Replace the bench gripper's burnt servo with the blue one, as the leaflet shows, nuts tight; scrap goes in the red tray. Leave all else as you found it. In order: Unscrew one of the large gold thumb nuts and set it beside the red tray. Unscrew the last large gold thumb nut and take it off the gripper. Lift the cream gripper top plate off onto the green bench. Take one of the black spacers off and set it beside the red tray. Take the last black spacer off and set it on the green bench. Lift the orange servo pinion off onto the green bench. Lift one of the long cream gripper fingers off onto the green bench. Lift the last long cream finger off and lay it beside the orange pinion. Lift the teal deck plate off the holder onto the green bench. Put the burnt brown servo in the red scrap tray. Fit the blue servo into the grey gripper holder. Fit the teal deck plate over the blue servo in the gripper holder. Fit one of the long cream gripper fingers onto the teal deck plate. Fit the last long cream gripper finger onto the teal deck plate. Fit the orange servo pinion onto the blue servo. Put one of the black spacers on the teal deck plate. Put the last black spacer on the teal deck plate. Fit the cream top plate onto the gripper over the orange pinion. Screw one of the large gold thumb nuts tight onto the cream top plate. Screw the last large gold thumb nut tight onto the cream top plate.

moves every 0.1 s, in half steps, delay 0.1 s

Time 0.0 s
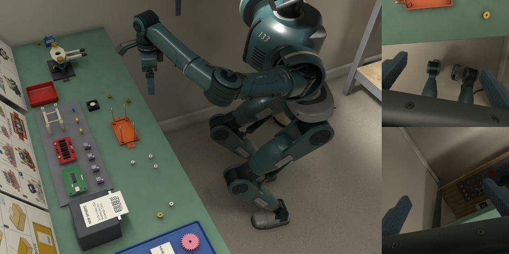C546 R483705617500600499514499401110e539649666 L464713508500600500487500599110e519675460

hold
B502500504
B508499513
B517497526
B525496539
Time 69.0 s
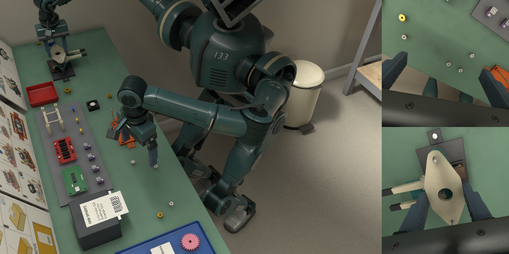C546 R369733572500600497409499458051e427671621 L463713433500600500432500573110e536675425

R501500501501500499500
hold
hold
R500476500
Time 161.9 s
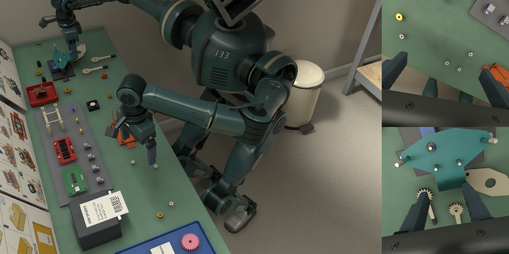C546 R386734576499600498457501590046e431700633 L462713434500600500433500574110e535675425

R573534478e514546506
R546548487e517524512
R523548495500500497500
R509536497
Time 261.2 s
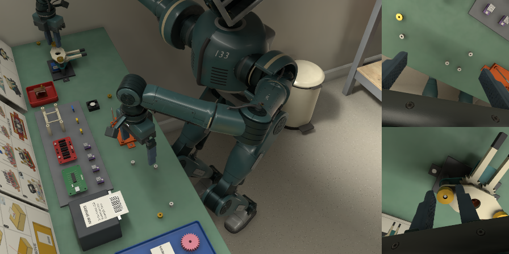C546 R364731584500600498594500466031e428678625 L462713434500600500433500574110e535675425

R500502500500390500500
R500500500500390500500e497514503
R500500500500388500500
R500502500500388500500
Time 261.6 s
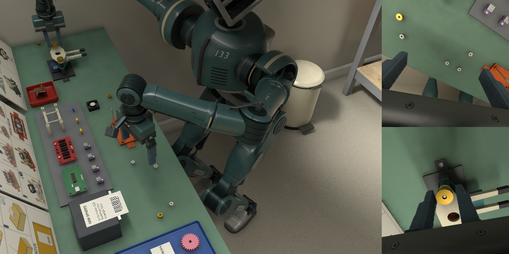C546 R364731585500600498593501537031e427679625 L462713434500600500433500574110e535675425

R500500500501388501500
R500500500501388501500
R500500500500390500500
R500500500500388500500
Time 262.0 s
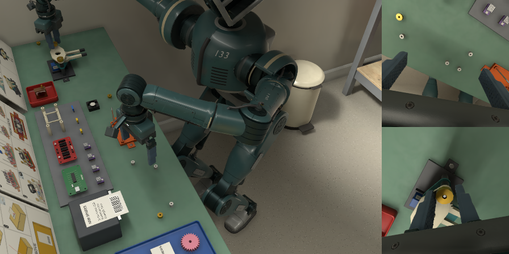C546 R364731585500600498523502597031e427680625 L462713434500600500433500574110e535675425

R500500500500390500500
R500500500500388500500e499510501
R500500500500388500500
R500500500500390500500
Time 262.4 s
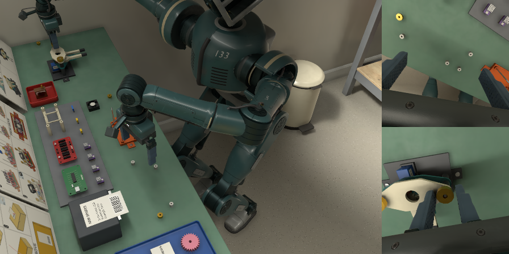C546 R364731585500600498451502587031e427681625 L462713434500600500433500574110e535675425

R499498499500390500500
R499500499500390500500
R500502500500390500500
R500500500500390500500
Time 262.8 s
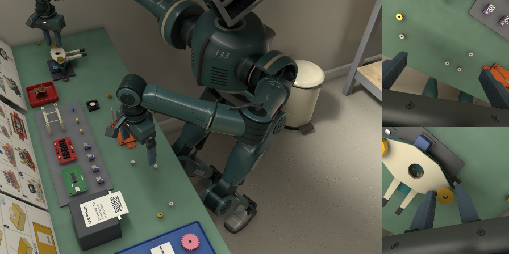C546 R364731585500600498402501522031e427681625 L462713434500600500433500574110e535675425

R500500500500388500500e500510503
R500500500500388500500
R501502501500390500500
R500500500500390500500
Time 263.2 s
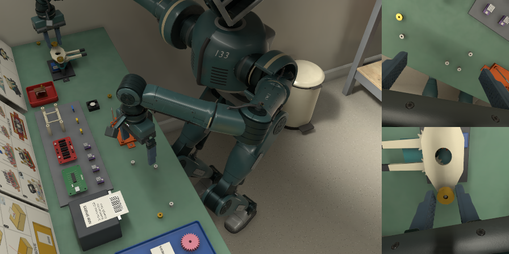C546 R364731585500600498419499441031e427683625 L462713434500600500433500574110e535675425

R500500500501388501500
R500500500501390501500
R500500500500392500481
R500500500500426500500
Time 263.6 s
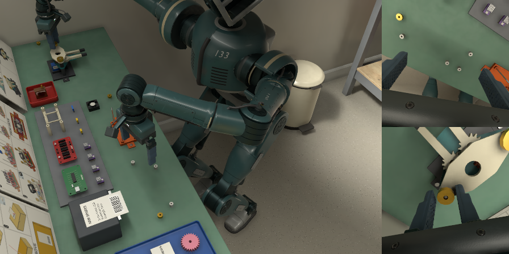C546 R364731585500600498490498401031e427683626 L462713434500600500433500574110e535675425

R500500500500470500500
hold
R500500500500504500500
R500500500500538500500e501504501
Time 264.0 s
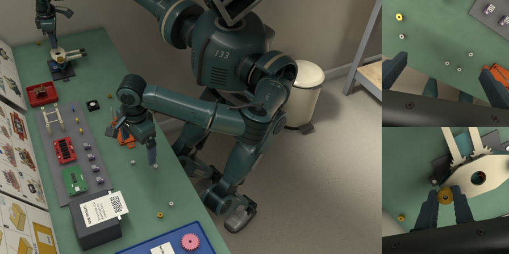C546 R364731585500600498522498403022e427683626 L462713434500600500433500574110e535675425

R500500500500582500500
R500500500499606499500
R500500500499610499500e500502500
R501500501500612500500
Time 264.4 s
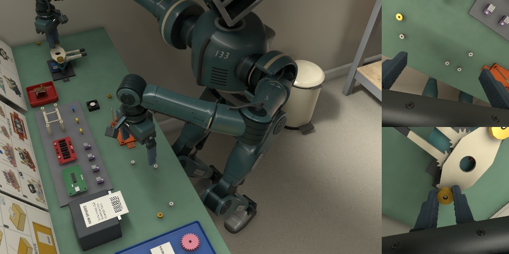C546 R364731584500600498472498404022e427682625 L462713434500600500433500574110e535675425

R501500501500612500500
R501500501499612499500
R501500501499614499500
R501500501500612500500
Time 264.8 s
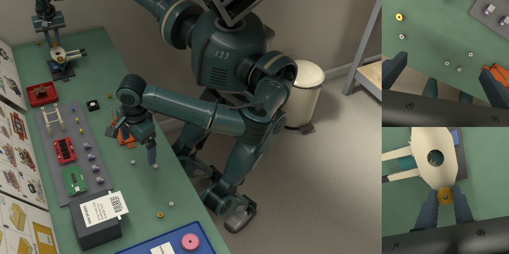C546 R364732584500600498406499467022e427682625 L462713434500600500433500574110e535675425

R501500501500612500500e499506501
R501500501500610500500
R501500501500610500500
R501500501500612500500
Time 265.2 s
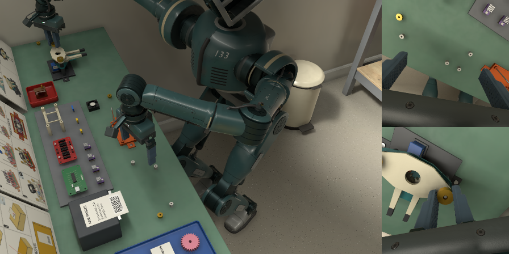C546 R363732584500600498413501549022e427682625 L462713434500600500433500574110e535675425

R501500501500614500500
R501500501499612499500
R501500501499612499500
R501500501500612500500e503502503
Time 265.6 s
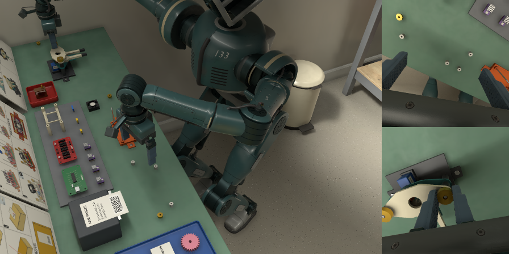C546 R363732584500600498479502598022e427680625 L462713434500600500433500574110e535675425

R501500501500610500500
R501500501499612499500
R501500501499612499500
R501500501500612500500
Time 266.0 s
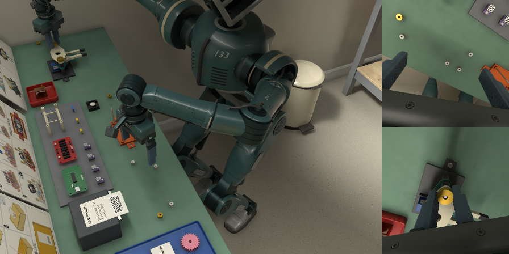C546 R363732584500600498559502580022e427680625 L462713434500600500433500574110e535675425

R501500501500610500500e503502503
R501500501500612500500
R501500501500612500500
R501500501500612500500
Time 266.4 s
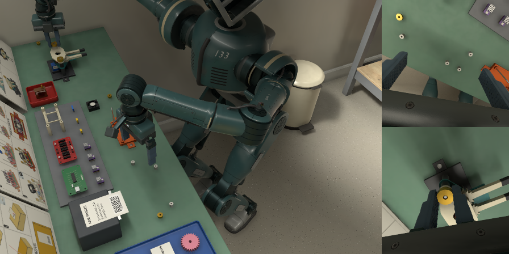C546 R364732584500600498600500509022e427679625 L462713434500600500433500574110e535675425

R501500501499608501500
R501500501499572501500e501504504
R501500501500528500500
hold
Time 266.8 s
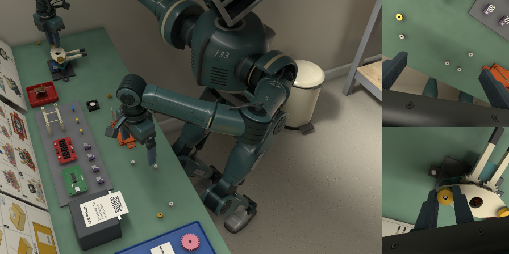C546 R364732584500600498586499449022e427678625 L462713434500600500433500574110e535675425

hold
R501500501500500500510
R501500501500500500509
hold
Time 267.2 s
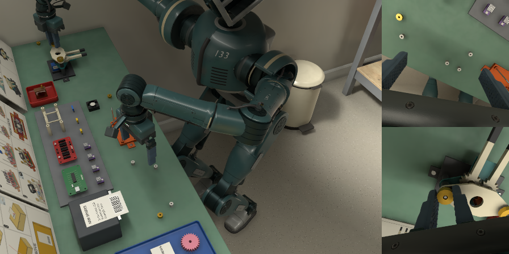C546 R364732585500600498585499447027e427678625 L462713434500600500433500574110e535675425

hold
R500500500500482500500
R500500500500438500500
R500500500500402500500
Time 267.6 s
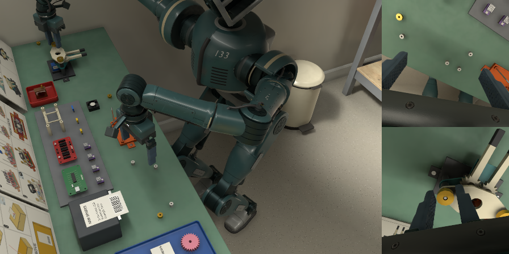C546 R364732585500600498590499457031e428678625 L462713434500600500433500574110e535675425

R500500500500392500500
R500500500500390500500
R500500500501390501500e499508501
R500500500501388501500
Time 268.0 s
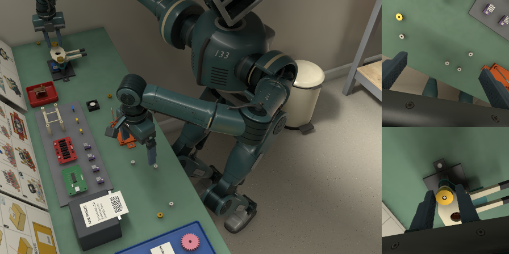C546 R364732585500600497596501527031e427679625 L462713434500600500433500574110e535675425

R499500499500388500500
R499500499500388500500
R500500500501388501500e500508503
R500500500501388501500
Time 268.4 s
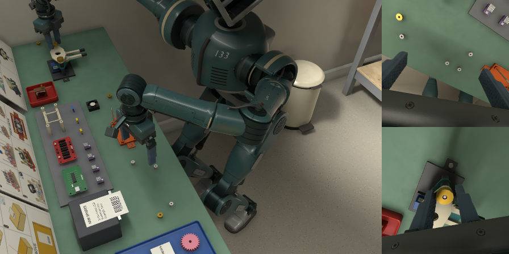C546 R364732585500600498544502590031e427680625 L462713434500600500433500574110e535675425

R500502500500388500500
R500500500500390500500
R500500500500390500500e499510501
R500500500500390500500
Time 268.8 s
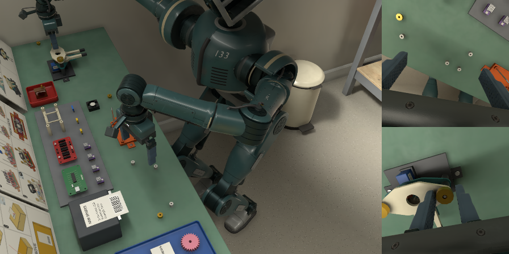C546 R364732585500600498452502588031e427681625 L462713434500600500433500574110e535675425

R500500500500388500500
R500498500501388501500
R500500500501390501500
R500502500500388500500
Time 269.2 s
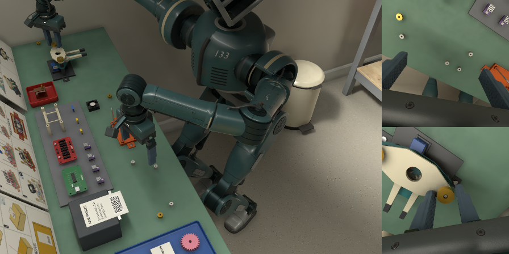C546 R364732585500600498402500522031e427682626 L462713434500600500433500574110e535675425

R500500500500390500500
R500500500500390500500e499508501
R500500500500388500500
R500502500500388500500
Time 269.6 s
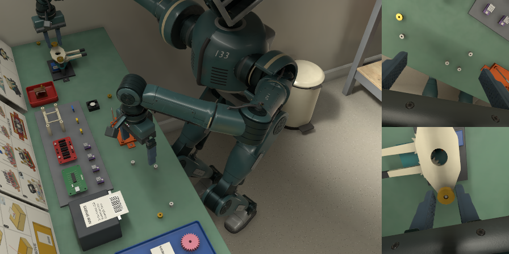C546 R364732585500600498413499451031e427683626 L462713434500600500433500574110e535675425

R500500500500388500500
R500500500500390500500
R500500500501390501500
R500500500501406501481e496506498
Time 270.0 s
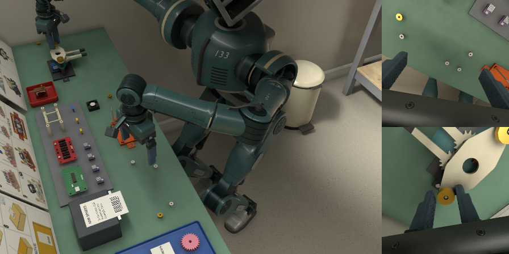C546 R364732585500600497489498401031e427683626 L462713434500600500433500574110e535675425

R500500500500448500500
R500500500
hold
R500500500500518500500
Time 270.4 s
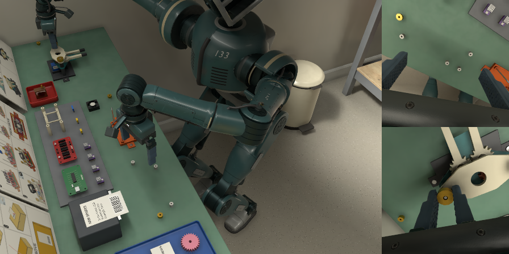C546 R364732585500600498523498403022e427684626 L462713434500600500433500574110e535675425

R500500500500560500500
R500500500500596500500
R500500500500610500500
R500500500500612500500
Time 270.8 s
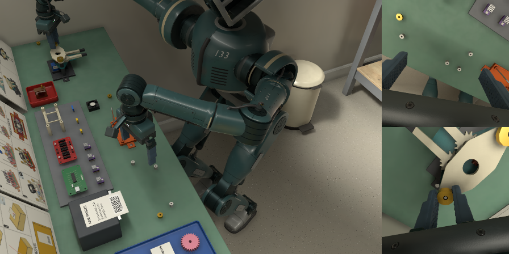C546 R364732584500600498472498404022e427683626 L462713434500600500433500574110e535675425

R500500500499612499500e500502500
R501500501499610499500
R500500503499612499500
R501500501500612500500
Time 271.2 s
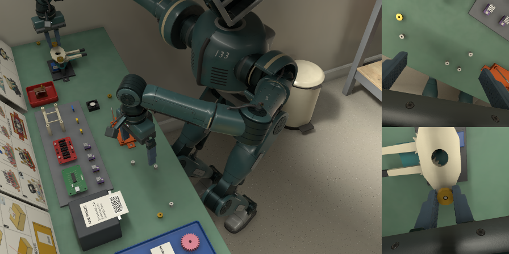C546 R364732584500600498409499458022e427683626 L462713434500600500433500574110e535675425

R501500501500612500500
R501500501500612500500e501500501
R501500501500610500500
R503500503499610499500
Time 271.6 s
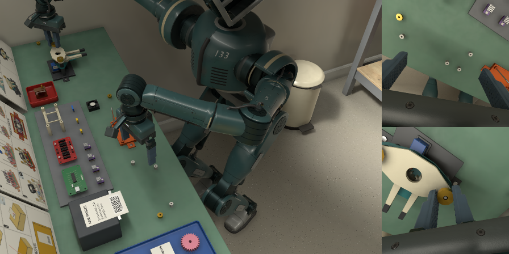C546 R363732584500600498408500540022e427682625 L462713434500600500433500574110e535675425

R503500503499610499500
R503500503499612499500e501500501
R503500503499612499500
R503500503499612499500e501500501
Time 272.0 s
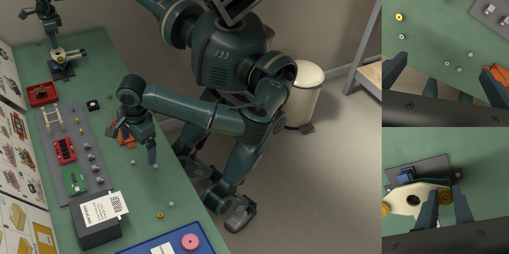C546 R363732584499600498468502595022e427681625 L462713434500600500433500574110e535675425

R503500503500612497500
R504500502499612499500e501498501
R503500500499612499500
R503500500499610499500e500500500
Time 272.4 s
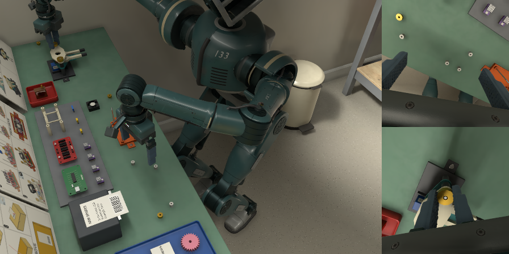C546 R363732584499600498551502586022e427680625 L462713434500600500433500574110e535675425

R501500501499612499500
R501500501499612499500
R501500501499612499500
R501500501499610499500e501500501
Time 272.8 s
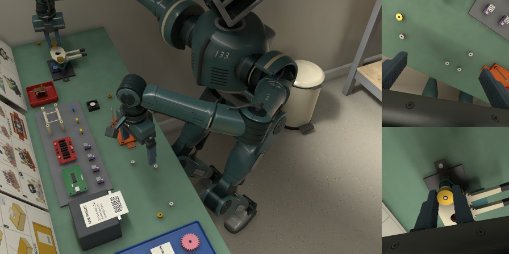C546 R364732585500600498598501519022e427679625 L462713434500600500433500574110e535675425

R501500501499610499500
R501500501500594500500
R501500501500550500500
R501500501500516500500
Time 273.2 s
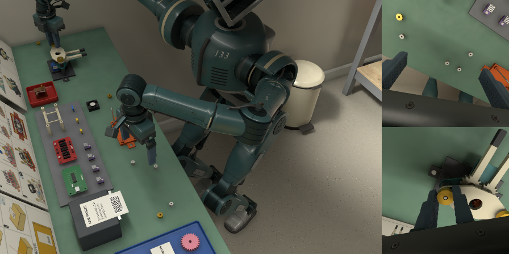C546 R364732584500600498588499453022e427678625 L462713434500600500433500574110e535675425

hold
hold
hold
hold
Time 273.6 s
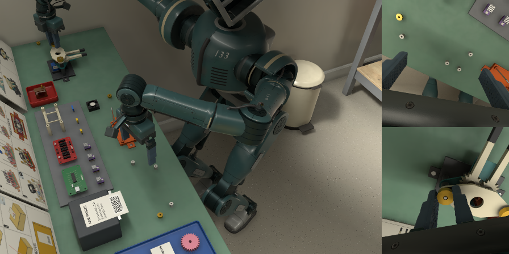C546 R364732584500600498584499446022e427678625 L462713434500600500433500574110e535675425

hold
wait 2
R501500501500498500510
R501500501500498500509
R500500500
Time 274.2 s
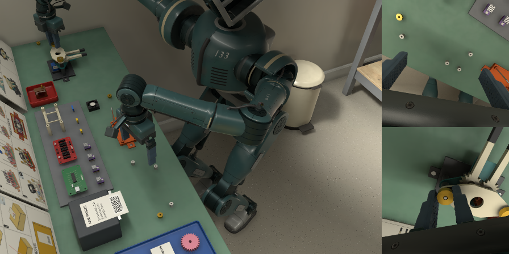C546 R364732585500600498585499447027e428678625 L462713434500600500433500574110e535675425

hold
R499500499500482500500
R500500500500440500500
R500500500500404500500
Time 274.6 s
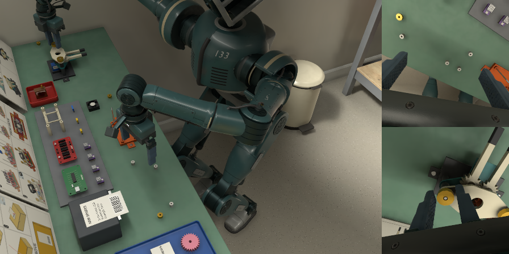C546 R364732585500600498587499451031e427678625 L462713434500600500433500574110e535675425

R500500500500388500500e500508503
R500500500500388500500
R500500500501390501500
R500500500501388501500e499508501
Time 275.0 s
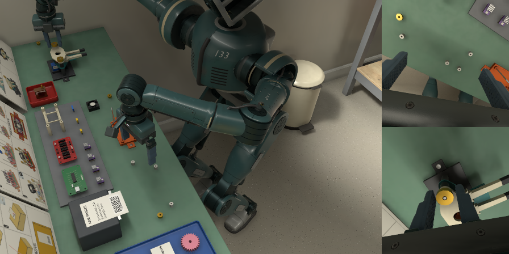C546 R364732585500600497596500527031e427679625 L462713434500600500433500574110e535675425

R500500500500388500500
R500502500500388500500
R500500500500390500500
R500500500501388501500
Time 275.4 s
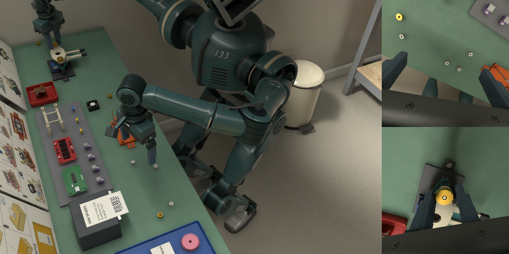C546 R364732585500600498544502590031e427680625 L462713434500600500433500574110e535675425

R500500500501388501500e500508503
R500500500500388500500
R500500500500388500500
R500500500500390500500
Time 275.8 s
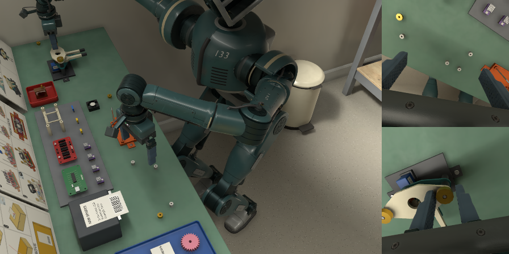C546 R364732585500600498461502592031e427681626 L462713434500600500433500574110e535675425

R500500500500390500500e497508500
R500500500500388500500
R500500500500388500500
R500500500501388501500
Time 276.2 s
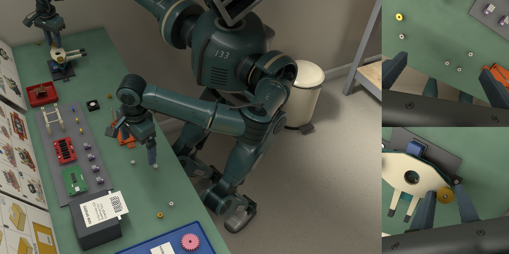C546 R364732585500600498405501532031e427682626 L462713434500600500433500574110e535675425

R500500500501388501500
R500500500500390500500
R499500499500390500500
R499500499500388500500e496510498
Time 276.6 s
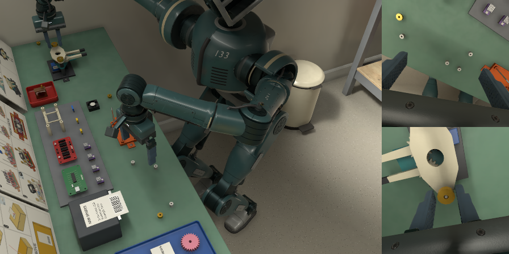C546 R364732585500600498413499451031e427682626 L462713434500600500433500574110e535675425

R500500500500388500500
R501502501500388500500
R501500499501390501500
R501500499501406501481
